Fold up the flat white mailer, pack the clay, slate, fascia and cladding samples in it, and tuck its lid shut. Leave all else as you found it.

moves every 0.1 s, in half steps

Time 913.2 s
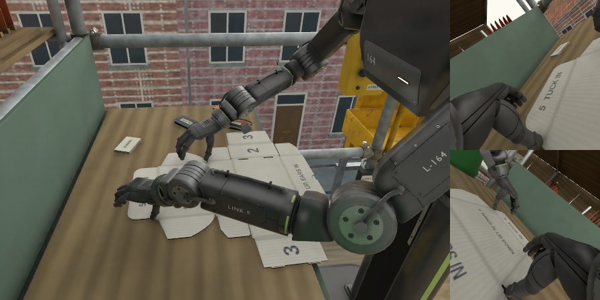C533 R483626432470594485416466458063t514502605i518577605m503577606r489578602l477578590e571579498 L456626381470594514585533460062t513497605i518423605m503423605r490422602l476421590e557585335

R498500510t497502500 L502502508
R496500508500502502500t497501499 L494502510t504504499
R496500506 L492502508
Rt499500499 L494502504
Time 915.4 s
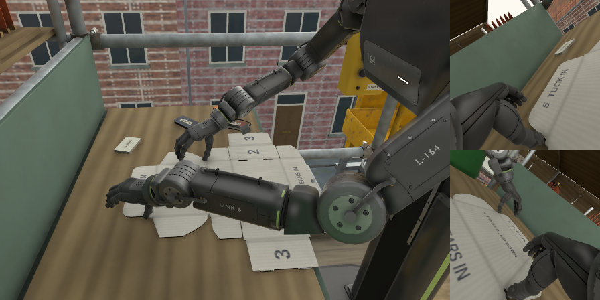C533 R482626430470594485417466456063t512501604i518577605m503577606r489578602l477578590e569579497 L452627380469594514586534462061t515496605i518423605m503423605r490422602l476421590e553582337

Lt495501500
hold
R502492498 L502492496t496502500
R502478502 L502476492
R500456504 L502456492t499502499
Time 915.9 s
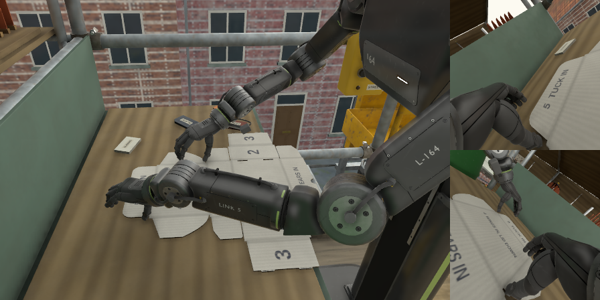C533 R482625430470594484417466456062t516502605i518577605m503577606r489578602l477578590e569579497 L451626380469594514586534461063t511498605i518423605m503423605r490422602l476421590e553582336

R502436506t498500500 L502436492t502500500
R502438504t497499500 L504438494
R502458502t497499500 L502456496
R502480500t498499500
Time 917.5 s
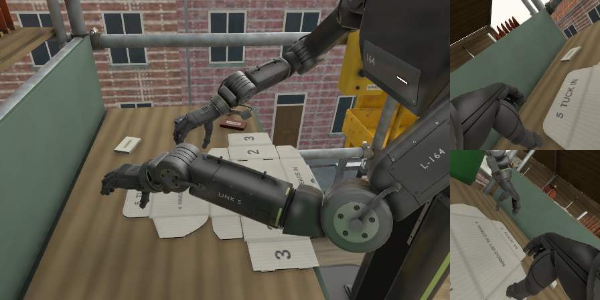C533 R482616431470594484417466457063t513501605i518577605m503577606r489578602l477578590e568575501 L452616379469594514586534461063t512498605i518423605m503423605r490422602l476421590e553582333

R502480500e496480500 L502480500e498482502
R502462500e496462500 L502462498e498464502
R502448498e496448500 L502448498e500450502
R502448498e498448498 L504448498e500446502
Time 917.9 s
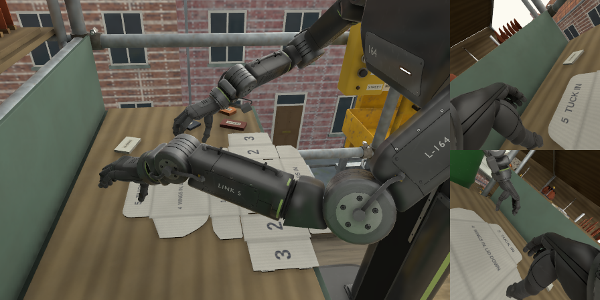C533 R482610431470594484417466457063t513501605i518577605m503577606r489578602l477578590e568570501 L452610379469594514586534461063t512498605i518423605m503423605r490422602l476421590e553578333

R502458498e498458498 L504458498e498454502
hold
hold
hold
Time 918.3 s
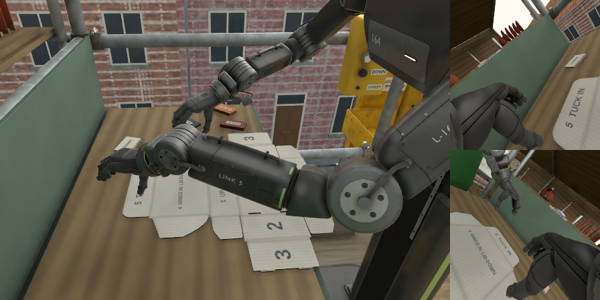C533 R482606431470594484417466457063t513501605i518577605m503577606r489578602l477578590e568565501 L452606379469594514586534461063t512498605i518423605m503423605r490422602l476421590e554572333

hold
B498501500
B489505500
B475510501
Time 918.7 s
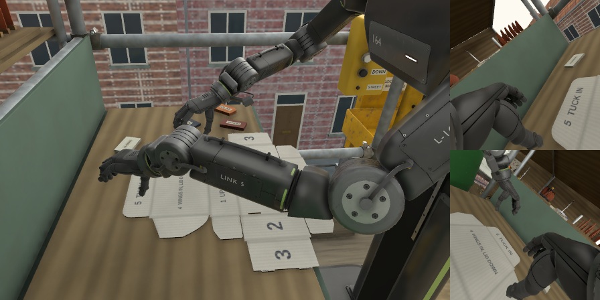C533 R483606431470594484416466457063t513501605i518577605m503577606r489578602l477578590e569565500 L453606378470594514586533461063t512498605i518423605m503423605r490422602l476421590e555572333

B461516501
B454519501
B453520501
B460517501
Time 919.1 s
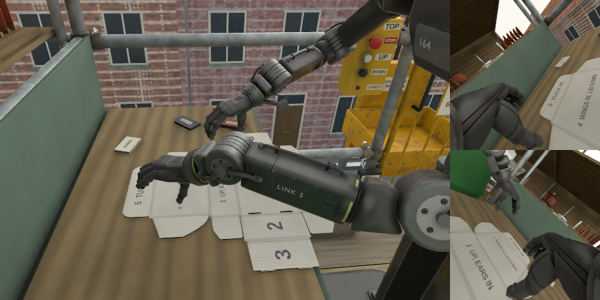C533 R504605424469594484417466456063t513501605i518577605m503577606r489578602l477578590e588565495 L473605372469594514586534462063t512498605i518423605m503423605r490422602l476421590e575573327

B472512500
hold
hold
hold
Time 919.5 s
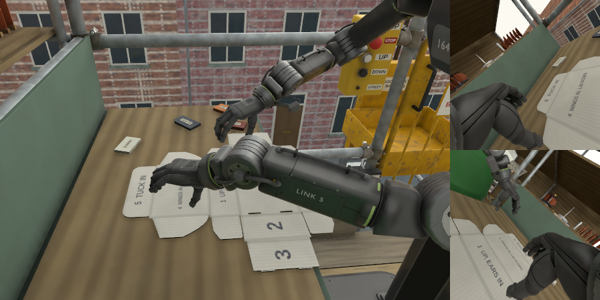C533 R509606422470594484417466456063t513501605i518577605m503577606r489578602l477578590e595565492 L479606370469594514586534462063t512498605i518423605m503423605r490422602l476421590e581572325

hold
L508494498
hold
hold
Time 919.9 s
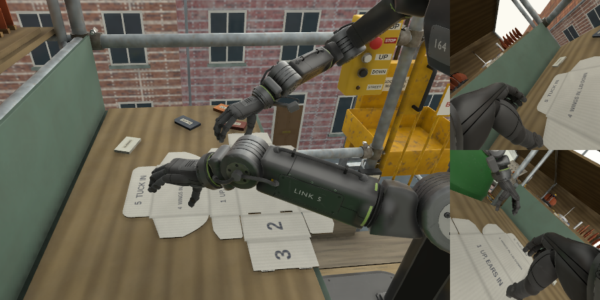C533 R510605422470594484417466456063t513501605i518577605m503577606r489578602l477578590e595565493 L480606370469594514586534462063t512498605i518423605m503423605r490422602l476421590e582573325

hold
hold
R528510491498504506500t500505500i500495500m500495500r500494500l500495501 L510498492514492489500t500507500i500494500m500494500r500494500l500495498
R561518482496510510500t500511500i500489500m500489500r500488500l500489501 L523496485529484475500r500493500e505502484
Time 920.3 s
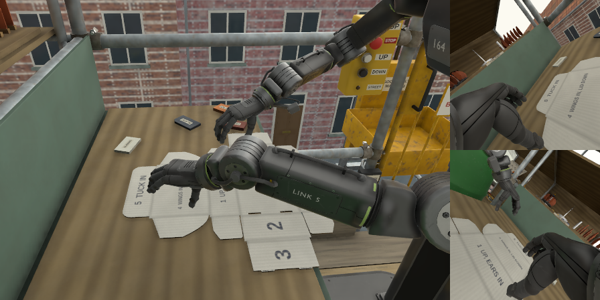C533 R511607422469594484417465457058t513504605i518574605m503575606r489574602l477575592e596565492 L480606370472594517588532465070t512502605i518419605m503419605r490419602l476419589e582572325

R593530474495516516500t500512500i500488500m500488500r500488500l500488501 L533494479546476462500i500495500e503496464
R607536468493520520500t500511500i500488500m500488500r500488500l500491499 L537494475554470454500r500498500e504492456
R615540467493522522500t500510500i500488500m500487500r500488500l500491499 L539496474560468450500
R617542469493522522500t500510500i500489500m500488500r500489500l500490500 L539498472560466448500
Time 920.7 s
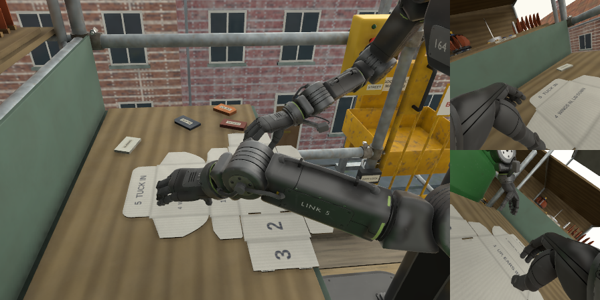C533 R526611418459590484417456466032t513516605i518560606m503561606r489560602l477562592e617576485 L486605367488591539597519485076t512505605i518416605m503417605r490416602l476416588e583572319

R619542469493522522500t500510500i500494500m500494500r500495500l500495500 L539500472562466449500
R615544471493522520500t500503499i500497499m500498499r500497500l500496500 L541500474560466448500
R595550476495518516500t501513496i499491497m500495498 L541500474562466451500
R571552483498512510500t500502500i500499500m500498500 L543502474560466450500
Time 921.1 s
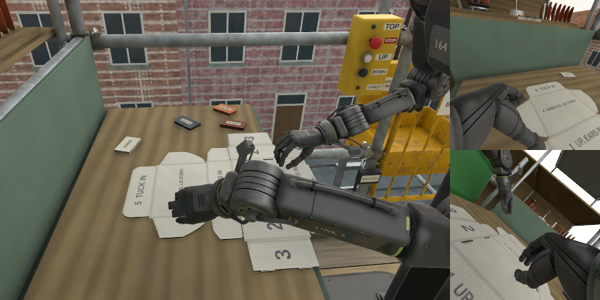C533 R545619413446583486420444479010t513528603i517550604m503552605r489554602l477555592e648579462 L493605363503570571599487509076t512505605i518416605m503417605r490416602l476416588e588575317

R540540490500506506500t500507498i500497499m500498499 L543504476560468448500
Rt499496502i500503502m500501501 L541504478560468448500
Rt499497501i500502501 L543504480560468448500
L545504480560466448500
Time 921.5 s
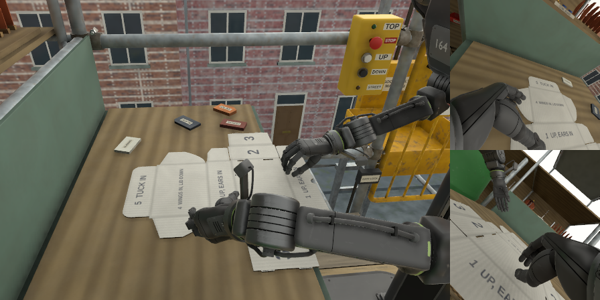C533 R548623412444582487420443481013t513527604i518552605m503552605r489554602l477555592e656578449 L500605360504540591588455516076t512505605i518416605m503417605r490416602l476416588e594578317

L549502480562466449500
L549506480562466450500
L547516480560468450500
R502500500 L545530482556470454500e548516494
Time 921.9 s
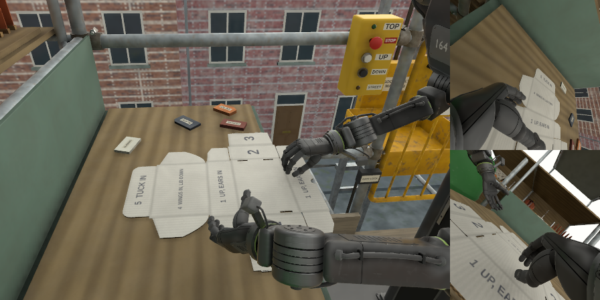C533 R548623412444582487420443481014t512526604i518552605m503552606r489554602l477555592e657578449 L508605357491506599568427510076t512505605i518416605m503417605r490416602l476416588e602583318

L533550487542478464500e532510493
L522562491527486477500e516504499
L512550496
hold
